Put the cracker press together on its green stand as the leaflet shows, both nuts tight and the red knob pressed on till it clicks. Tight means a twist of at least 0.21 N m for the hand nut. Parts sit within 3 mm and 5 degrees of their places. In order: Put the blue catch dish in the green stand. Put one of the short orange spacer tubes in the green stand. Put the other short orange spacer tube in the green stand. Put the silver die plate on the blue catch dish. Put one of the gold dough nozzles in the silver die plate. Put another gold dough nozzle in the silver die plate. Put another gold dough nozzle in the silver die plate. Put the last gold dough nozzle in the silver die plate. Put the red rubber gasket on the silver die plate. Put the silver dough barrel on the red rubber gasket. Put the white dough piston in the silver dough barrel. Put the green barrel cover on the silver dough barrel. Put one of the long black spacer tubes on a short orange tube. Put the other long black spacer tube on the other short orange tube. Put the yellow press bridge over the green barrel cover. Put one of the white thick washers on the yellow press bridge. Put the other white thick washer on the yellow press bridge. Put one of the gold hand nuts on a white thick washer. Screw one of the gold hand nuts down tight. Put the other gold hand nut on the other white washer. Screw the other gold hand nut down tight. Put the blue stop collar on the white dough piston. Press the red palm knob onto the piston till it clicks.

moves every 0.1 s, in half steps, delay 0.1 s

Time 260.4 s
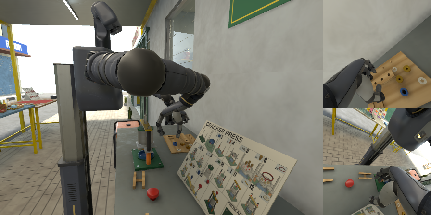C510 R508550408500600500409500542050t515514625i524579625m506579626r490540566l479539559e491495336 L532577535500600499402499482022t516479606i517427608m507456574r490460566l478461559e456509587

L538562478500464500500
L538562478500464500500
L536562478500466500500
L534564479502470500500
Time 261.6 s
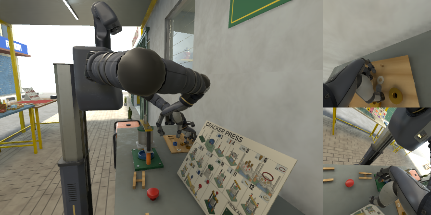C510 R508550408500600500409500542050t515514625i524579625m506579626r490540566l479539559e491494336 L549608526500600500423500436022t516479606i517427608m507456574r490460566l478461559e476529562

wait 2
L500510498
L500520498
L500522498
L500520500
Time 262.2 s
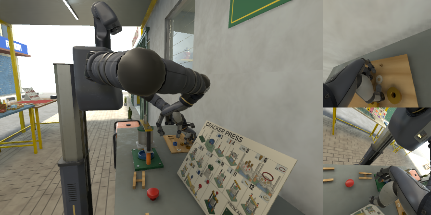C510 R508550408500600500409500542050t515514625i524579625m506579626r490540566l479539559e491494336 L549610525500600500423500436022t516479606i517427608m507456574r490460566l478461559e476530561

L500514500
hold
Lt501495500i501505500
hold
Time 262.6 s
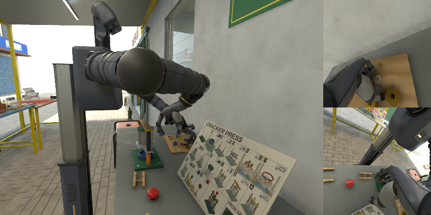C510 R508550408500600500409500542050t515514625i524579625m506579626r490540566l479539559e491494336 L549611526501600500423501436022t516479606i517427608m507457572r490460566l478461559e476531560

Li501505500
Lt500498500i500505500
Lt500499500i500505500
Lt500498500i500505500
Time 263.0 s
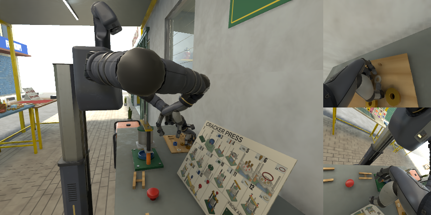C510 R508550408500600500409500542050t515514625i524579625m506579626r490540566l479539559e491494336 L549612526501600501423501436015t517475606i518432608m507457572r490460566l478461559e476531560

Lt500497500i500505500
Lt500496500i500505500
Lt500496500i500505500
Lt500496500i500505500
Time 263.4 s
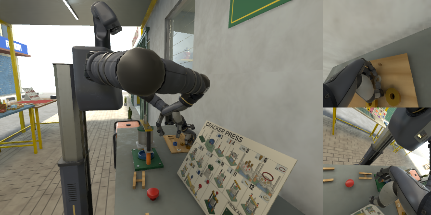C510 R508550408500600500409500542050t515514625i524579625m506579626r490540566l479539559e491494336 L549612526501600501423501436008t517471606i518439608m507457572r490460566l478461559e476531560

Lt500497500i500505500
Lt501497500i501505500
Lt501496500i501505500
Lt500496500
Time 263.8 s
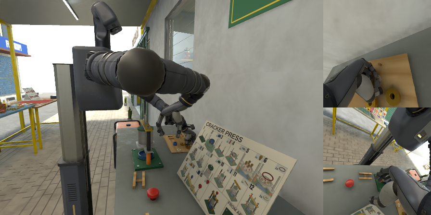C510 R508550408500600500409500542050t515514625i524579625m506579626r490540566l479539559e491494336 L549612526501600501423501436001t517467607i519445608m507457572r490460566l478461559e476531560

Lt500496500
Lt500496500
hold
Lt500496500
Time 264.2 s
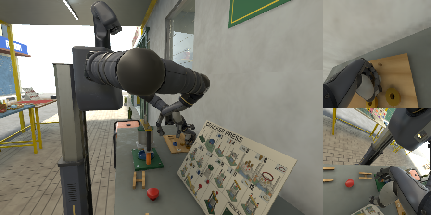C510 R508550408500600500409500542050t515514625i524579625m506579626r490540566l479539559e491494336 L549612526501600501423501436000t518462607i519448608m507457572r490460566l478461559e476531560

Lt500495499
Lt500498498i500503498m499500502r500500499
Lt500497497i500505497m500500498r500500497l501500497
Li501505497m500500497
Lm500500497r500500497
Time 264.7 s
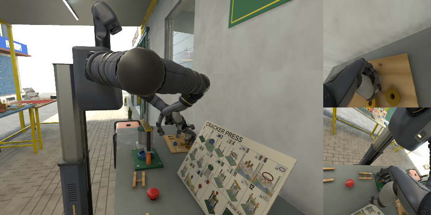C510 R508550408500600500409500542050t515514625i524579625m506579626r490540566l479539559e491494336 L549612526501600501423501436000t517460606i519449608m506456572r490460565l478461559e476531560

Lm500500497r500500497l501500498
L494506497m500500497r500500497l500500498
L494506497m500500497r500500497l500500498
Lm500500497r500499497l500500498
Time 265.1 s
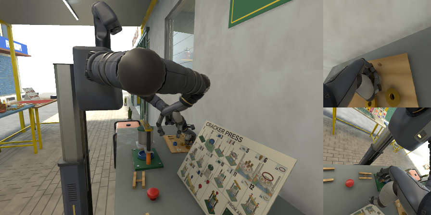C510 R508550408500600500409500542050t515514625i524579625m506579626r490540566l479539559e491494336 L549612526501600500423501436000t517460606i520450607m506456568r490460562l479460556e476531560

L498506500500500502500l500499498
L498504500
L498500500r500499499l500499499
L498494500l500499499
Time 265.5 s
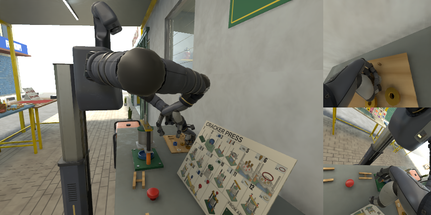C510 R508550408500600500409500542050t515514625i524579625m506579626r490540566l479539559e491494336 L549612525500600500423500436000t517460606i520450607m507456564r490459559l478460553e476531560

L498488500r500499499
L500484500r499499499
L500480500
L500482500
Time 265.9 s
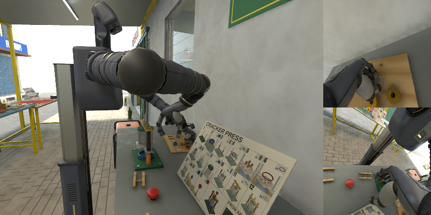C510 R508550408500600500409500542050t515514625i524579625m506579626r490540566l479539559e491494336 L549610525500600500423500436000t517460606i520450607m507456564r490458558l478459552e475530561

hold
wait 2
Lt501498499i500501499m500500501r500500501
Lt500506501i499492500m500500504r500500503l501502502
Lt499515501i497482501m500500506r500501504l501502505
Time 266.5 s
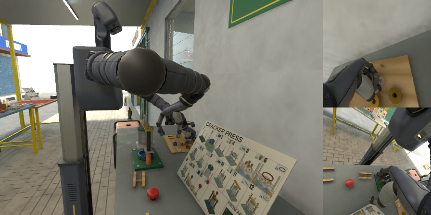C510 R508550408500600500409500542050t515514625i524579625m506579626r490540566l479539559e491494336 L549608525500600500423500436000t517460606i520449607m507456564r490458557l478459552e475529562

Lt499517501i497480501m500500506r500502507l500501504
Lm500500506l500501503
Lt500507500r500501504l500500502
Lt500503500
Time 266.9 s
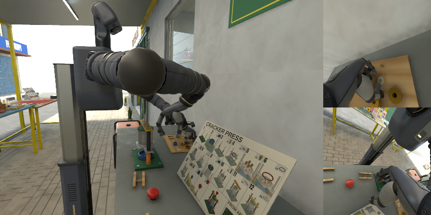C510 R508550408500600500409500542050t515514625i524579625m506579626r490540566l479539559e491494336 L549608525500600500423500436016t517475607i517431608m507456571r490460563l478460556e475529562

Ll501500502
L500494500
L500486502
L500478502
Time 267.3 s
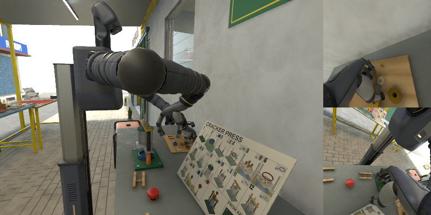C510 R508550408500600500409500542050t515514625i524579625m506579626r490540566l479539559e491494336 L549607525500600500423500436022t517479607i517428608m507456574r490460566l479461559e475529562

L498478500e503484508
L498484500
L500492502
hold
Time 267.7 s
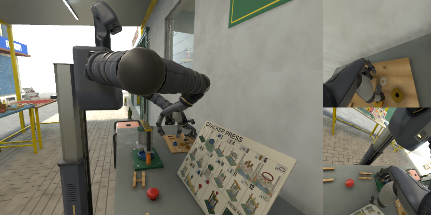C510 R508550408500600500409500542050t515514625i524579625m506579626r490540566l479539559e491494336 L549603525500600500423500436022t517479607i517428608m507456574r490460566l479461559e476527564

hold
L500500500
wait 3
L494492495500498500500
L485486486500494500500
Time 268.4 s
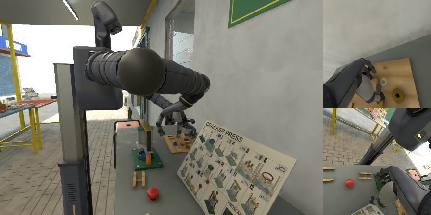C510 R508550408500600500409500542050t515514625i524579625m506579626r490540566l479539559e491494336 L549603526500600500423500436022t517479607i517428608m507456574r490460566l479461559e476527564

L467486469500484500500
L450494453500476500500
L439504444500474500500
L436514439500472500500e506532462
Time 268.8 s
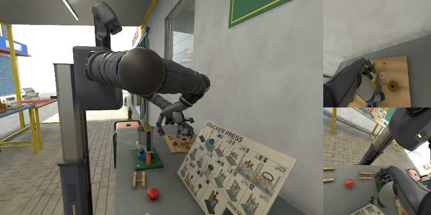C510 R508550408500600500409500542050t515514625i524579625m506579626r490540566l479539559e491494336 L544600521500600500429500430022t517479607i517428608m507456574r490460566l479461559e476529562

L441522444500472500500
L449528451500476502500
L465528468500484502500
L481522484500492500500
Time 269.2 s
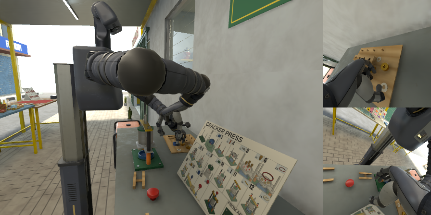C510 R508550408500600500409500542050t515514625i524579625m506579626r490540566l479539559e491494336 L529605507500600500447500415022t517479607i517428608m507456574r490460566l479461559e476537553

R500500502 L493512493
hold
hold
L500500500
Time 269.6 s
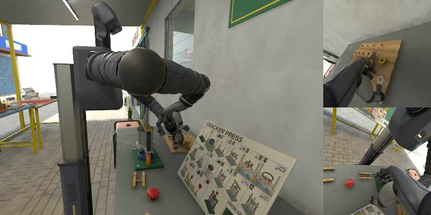C510 R508550408500600500409500542050t515514625i524579625m506579626r490540566l479539559e491494336 L527608505500600500450500414022t517479607i517428608m507456574r490460566l479461559e476539551

hold
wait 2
L500510500
L502520500
L500524500
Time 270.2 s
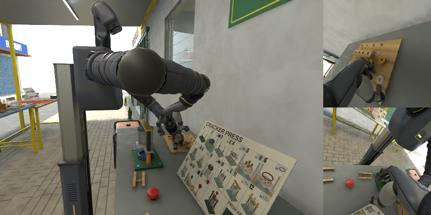C510 R508550408500600500409500542050t515514625i524579625m506579626r490540566l479539559e491494336 L527609505500600500450500414022t517479607i517428608m507456574r490460566l479461559e475540550

L500522500
hold
L500504500
Lt500496500i500504500
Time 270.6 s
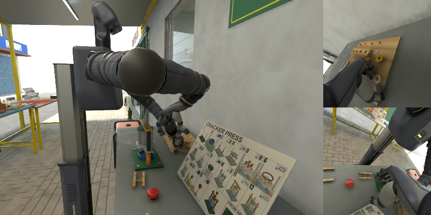C510 R508550408500600500409500542050t515514625i524579625m506579626r490540566l479539559e491494336 L527612505501600500450500414022t517479607i517428608m507456574r490460566l479461559e475541549

Lt501495500i501505500
hold
Lt500497500i500505501
Li500504501
R500500500 Lt500498500i500505501
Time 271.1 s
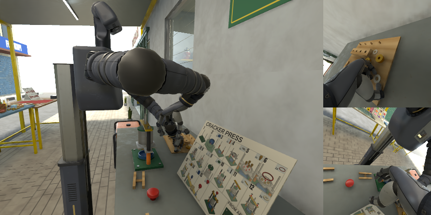C510 R508550408500600500409500542050t515514625i524579625m506579626r490540566l479539559e491494336 L527613504501600500450500414015t517475607i518433607m507456574r490460566l479461559e475541549

Lt501497500i501505500
Lt501496500i501505500
L498502500t500500499i500501499
Lt500497498i501504498m500500498r500499498l500500499
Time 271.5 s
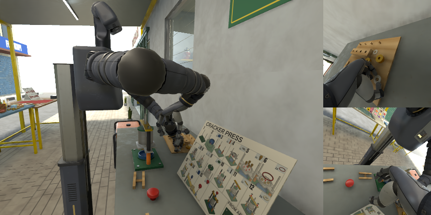C510 R508550408500600500409500542050t515514625i524579625m506579626r490540566l479539559e491494336 L527612505501600500450500414011t518473607i518437608m507456574r490460566l479461559e475541549

Lm500500497r500500497l500500497
Lt500496499m500500497
Li500505498m500500497r500500497
Lm500500497r500500497l501499498
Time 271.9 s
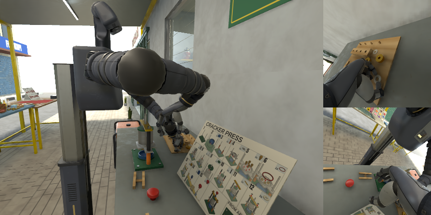C510 R508551408500600500409500542050t515514625i524579625m506579626r490540566l479539559e491494336 L527612504501600500449500414011t518472607i518436608m507456571r490460563l479461557e475541549

Lm500500497l501499498
Lm500500497r500500497l501499498
Lm500500497l500500498
L500498502
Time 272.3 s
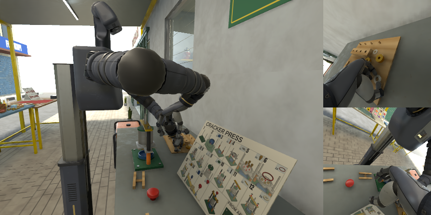C510 R508551408500600500409500542050t515514625i524579625m506579626r490540566l479539559e491494336 L527612504500600500449500414011t518472607i518436608m507456568r490460561l479460555e475541549

L500494502m500500498r500499498l500499498
L502488500e508490503
L500484500
L500482500t499497498r500498499
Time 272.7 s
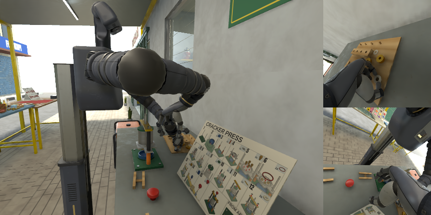C510 R508551408500600500409500542050t515514625i524579625m506579626r490540566l479539559e491494336 L527611505500600500450500414011t518472607i518437608m507456565r490459558l479459552e475540550

L500482500
L500488500
hold
hold
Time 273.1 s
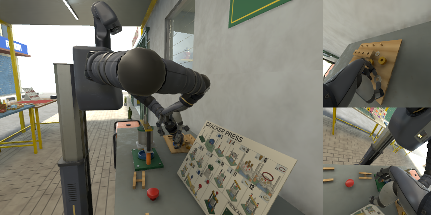C510 R508551408500600500409500542050t515514625i524579625m506579626r490540566l479539559e491494336 L527608504500600500450500414011t518472607i518436608m507456565r490458557l479459552e476539551

L498484498500504500500
L493466493500510500500
L485452486500520500500
L480446480500530500500
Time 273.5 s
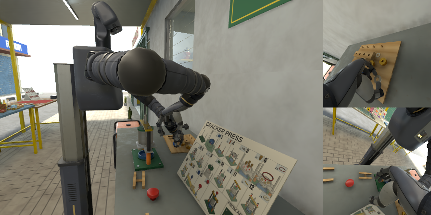C510 R508551408500600500409500542050t515514625i524579625m506579626r490540566l479539559e491494336 L527604504501600500446500416011t518472607i518436608m507456565r490458557l479459552e476538552

L478446478500534500500e510468525
L478450478500536500500
L478454476500536500500
L476456476500536500500
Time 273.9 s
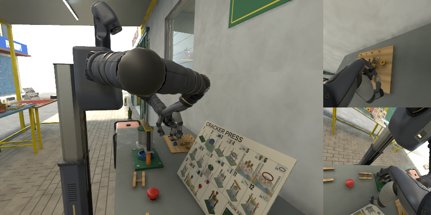C510 R508551408500600500409500542050t515514625i524579625m506579626r490540566l479539559e491494336 L522592499501600500427500432011t517472607i518436608m507456565r490458557l479459552e477532557

L476458476498538502500
L476460476498538502500
L476462476498538500500e505472515
L476464476500536500500e507470515
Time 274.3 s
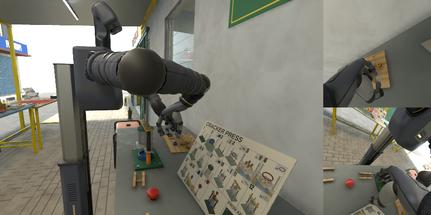C510 R508551408500600500409500542050t515514625i524579625m506579626r490540566l479539559e491494336 L517584494500600499412500452011t517472607i518436608m507456565r490458557l479459552e478527562

L476466476500536500500e505472515
L477466474498538500500e503474514
L476466476498538502500
L478466478500536502500
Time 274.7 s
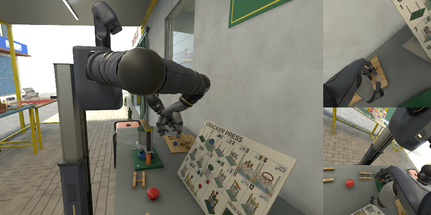C510 R508551408500600500409500542050t515514625i524579625m506579626r490540566l479539559e491494336 L512575488500600498402500482011t517472607i518436608m507456565r490458557l479459552e479521565

L478468476498536500500
L477468474498538500500
L476470476500538500500e505470511
L478470476500536500500e507468511
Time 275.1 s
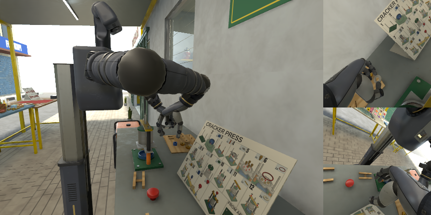C510 R508551408500600500409500542050t515514625i524579625m506579626r490540566l479539559e491494336 L506568482499600498401500511011t517472607i518436608m507456565r490458557l479459552e479515567

L476472476498536502500e505468509
L476472476498538502500e503472508
L476474476498538502500
L476474476500538502500
